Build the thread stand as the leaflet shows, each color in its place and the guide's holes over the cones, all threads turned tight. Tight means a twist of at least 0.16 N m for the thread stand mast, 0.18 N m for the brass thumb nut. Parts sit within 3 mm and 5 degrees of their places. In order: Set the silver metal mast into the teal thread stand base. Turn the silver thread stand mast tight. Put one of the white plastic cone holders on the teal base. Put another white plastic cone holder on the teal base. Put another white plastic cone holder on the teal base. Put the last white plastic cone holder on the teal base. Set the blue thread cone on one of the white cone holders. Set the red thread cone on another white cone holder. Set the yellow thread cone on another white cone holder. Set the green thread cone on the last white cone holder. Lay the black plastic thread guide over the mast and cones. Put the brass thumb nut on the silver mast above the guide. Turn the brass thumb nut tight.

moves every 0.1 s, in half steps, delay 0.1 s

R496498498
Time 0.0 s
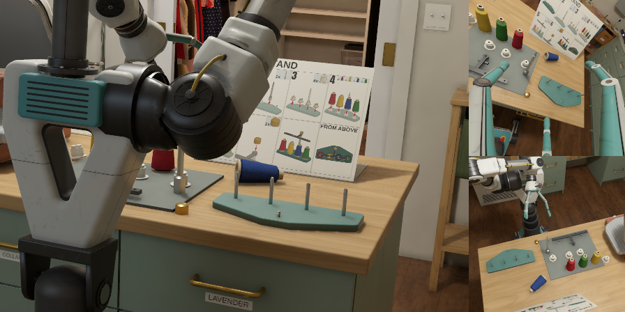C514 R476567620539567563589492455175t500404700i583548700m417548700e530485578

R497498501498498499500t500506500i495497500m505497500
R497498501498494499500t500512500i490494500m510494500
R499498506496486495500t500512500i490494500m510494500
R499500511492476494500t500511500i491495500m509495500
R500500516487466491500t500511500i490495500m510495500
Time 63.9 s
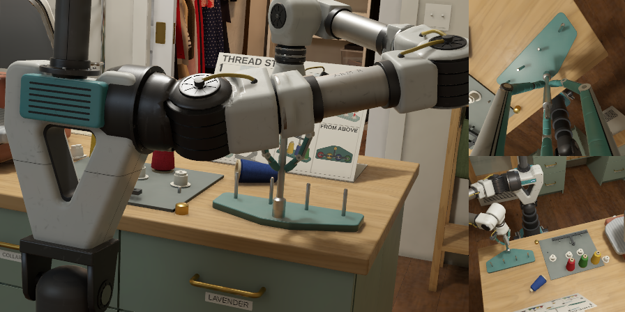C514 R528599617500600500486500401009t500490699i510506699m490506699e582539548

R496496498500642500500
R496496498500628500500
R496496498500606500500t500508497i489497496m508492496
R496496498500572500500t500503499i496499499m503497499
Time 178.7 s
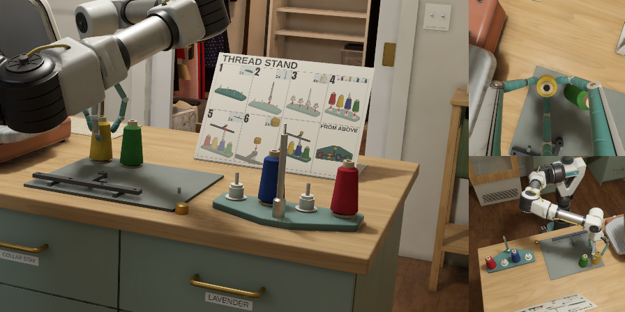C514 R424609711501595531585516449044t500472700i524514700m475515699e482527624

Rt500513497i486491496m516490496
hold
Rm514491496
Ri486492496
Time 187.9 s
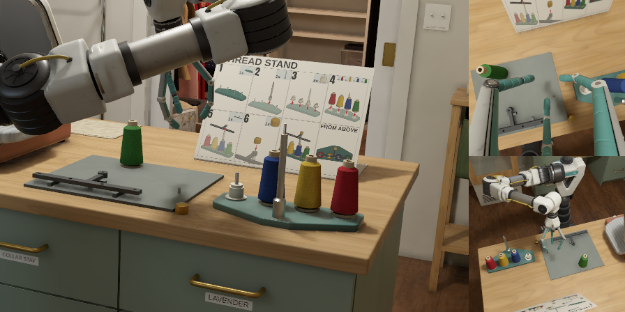C514 R475588671518594530549518414062t500463699i532519699m468519700e507524573

R394500604508462498500e460476596
R396498605508462498500e456480595
R399500605506462497500e454486595
R405508597506466497500e456498590
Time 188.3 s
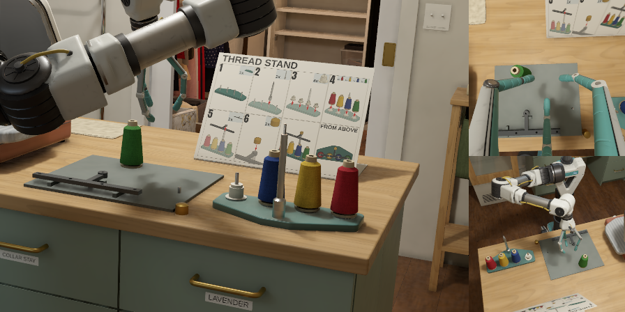C514 R458588688513592536565520426062t500463699i532519699m468519700e501519589

R416518585505470498500e461508581
R441528559505478498500e475512555
R464532533
R484524514
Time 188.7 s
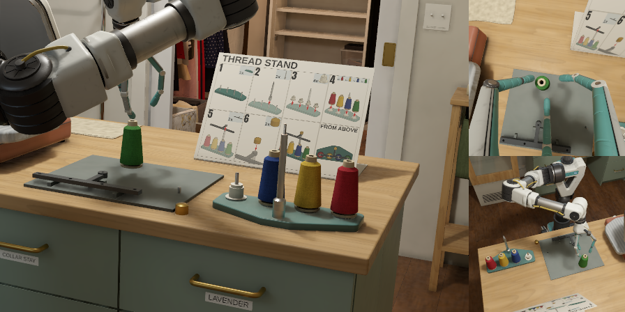C514 R445590702508591540577520439062t500463699i532519699m468519700e494518603

R494514503
hold
hold
hold
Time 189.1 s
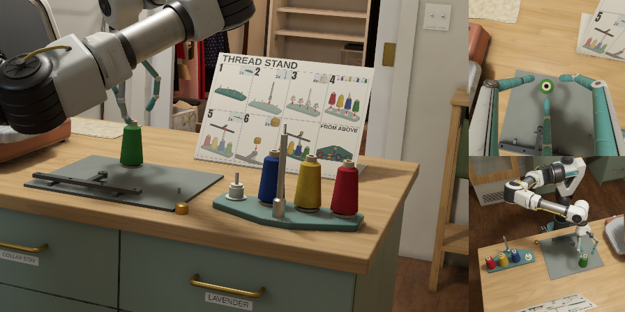C514 R443594704507591541578520441062t500463699i532519699m468519700e493519605

R496510498
R496526498
R496554498
R496574498t500502500i498499500m502498500
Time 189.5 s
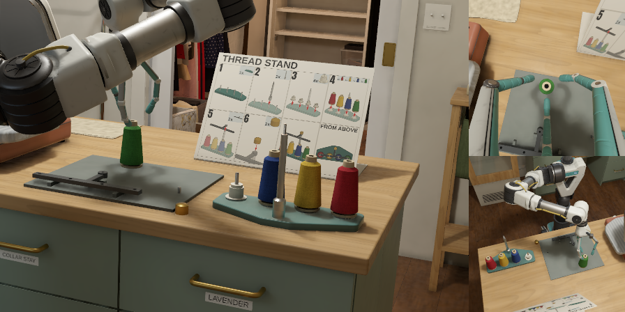C514 R443596704507591542578521441062t500463699i532519699m468519700e493520605

R496576498t500503499i496498499m504497499
R496562498t500508499i490494498m510494498
R497538496t500501500i499499500m501500500
Rt500499501i502501501
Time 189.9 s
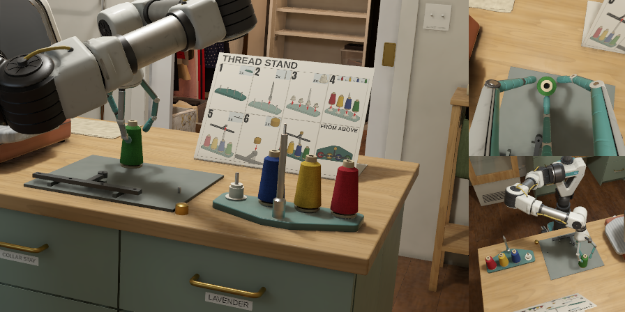C514 R443607704507591541578521441047t500469698i525515698m475514698e494524607

Rm495503501
Rm498501500
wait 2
Rt500505500i496498500m504498500
hold
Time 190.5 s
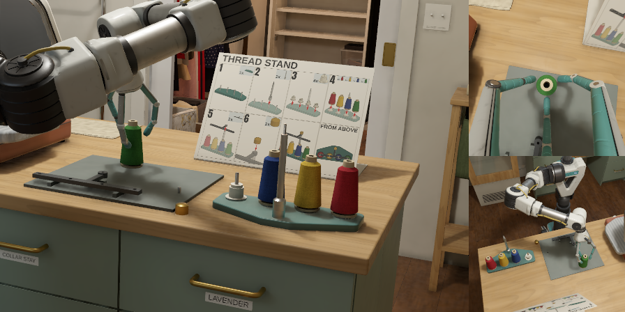C514 R443609704507591542578521441055t500466699i529517699m470517699e495526607

Rt500505500i496498500m504498500
Rt500505500i496498500m504498500
R496498498500502500500t500501500i496498500m504498500
Rt500501500i499499500m501499500
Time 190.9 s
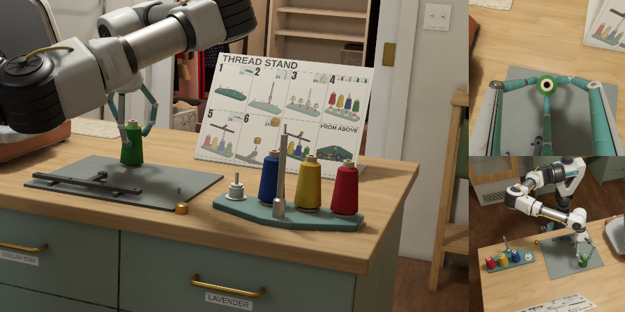C514 R443609704507591542578521441044t500472700i525514700m475515699e495526607

Rt500506498i494496498m506496498
R498498499500500500500t500511497i488493496m511493497
Rt500512497i486492496m513492497
Ri486492496
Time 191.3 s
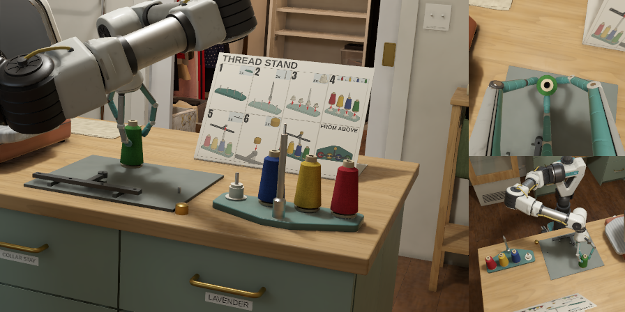C514 R443609704507591541578521441042t500473699i524514699m476514699e494525608

hold
Rm513493496
Ri487491496
hold
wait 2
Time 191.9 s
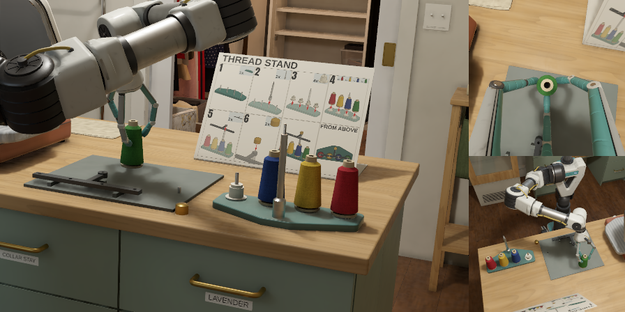C514 R443609704507591541578521441042t500473699i524514699m476514699e494526608

R498486499
R500472496500502500500e500488491
R518452480500508500500
R538440459499516502500m510495498
R563440434497526501500
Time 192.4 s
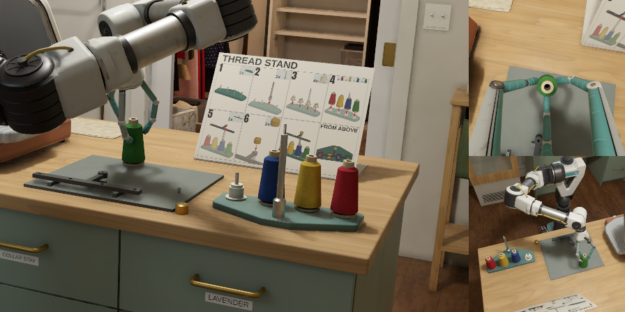C514 R444606703508591541577521440040t500474699i523514699m478513698e494524606

R583450413496534503500
R595460403495538502500e547500400
R601466400494540503500i487489496m511495497e546504393
R602468398494540503500
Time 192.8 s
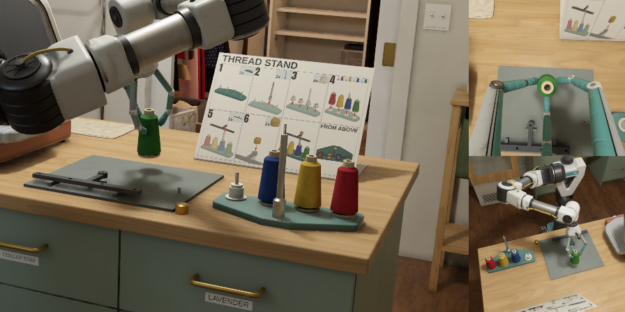C514 R456598692513591538567521428040t500474699i523514699m478513699e500522594

R602470398494542503500
R602470398495542502500
R602470398495542502500
R602470398493542501500
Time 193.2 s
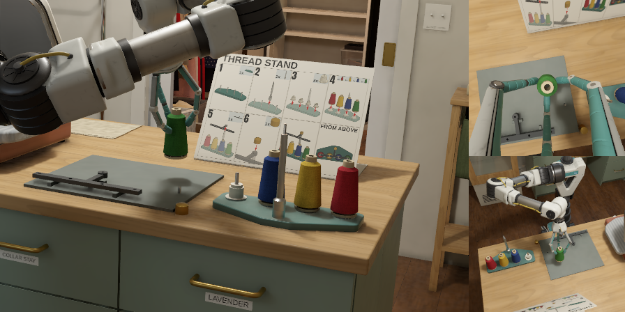C514 R473594676518593533549520415040t500474699i524514699m478513699e507524577

R603470396493542501500e523538401
R602470398493542501500e519540406
R602470398495542502500e515544408
R597476404495538502500
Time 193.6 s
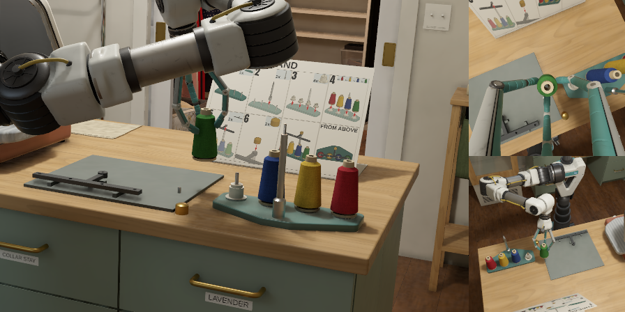C514 R489590660524594525529518406040t500474699i524514699m478513699e510530562

R586488415495534502500
R561506437495524502500
R533518463496516500500
R511518483
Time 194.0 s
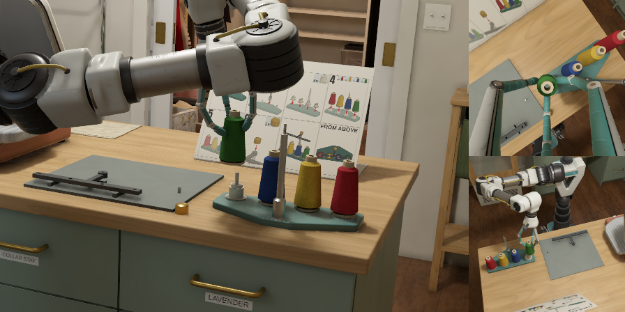C514 R504588645526595518510516402040t500474699i524514699m478513699e512538550

R501510494
hold
hold
hold
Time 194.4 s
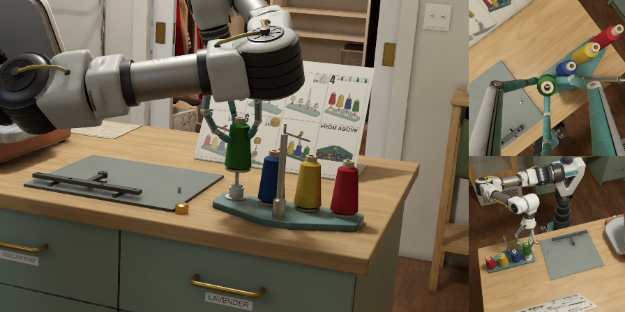C514 R506590643527595516507515401040t500474699i524514699m478513699e513539549

Rm510496497
R496498500
R497506501
R497518501499500502500
R498534499
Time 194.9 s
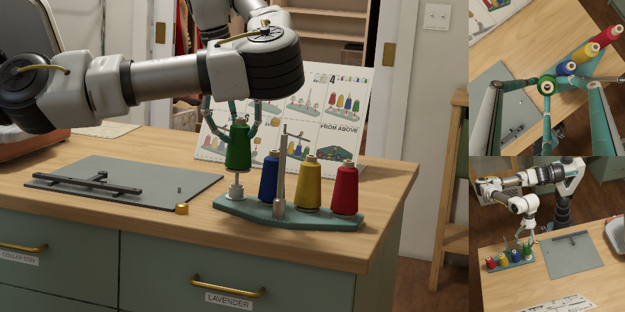C514 R506591643527595516507515401040t500474699i524514699m478513699e513539549

R496546498
R496552498
R496554498
R496548498
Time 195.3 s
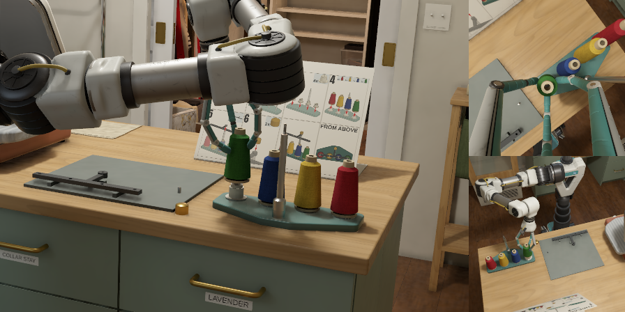C514 R506597643526595516507514401040t500474699i524514699m478513699e513542548

R496542498t501510498m509496498
R496526498
hold
hold
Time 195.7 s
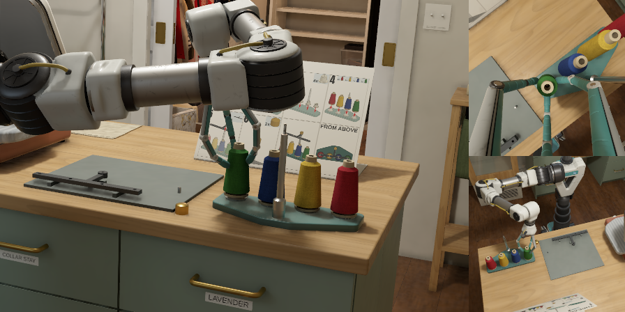C514 R506605643526595516507514401040t500474699i524514699m478514699e513544548

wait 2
Rt501507498i490492496m506497498
Rt500502499i497497499m502499499
Rt500499500i501500500m499500500
Rt500499500i501501500m499501500
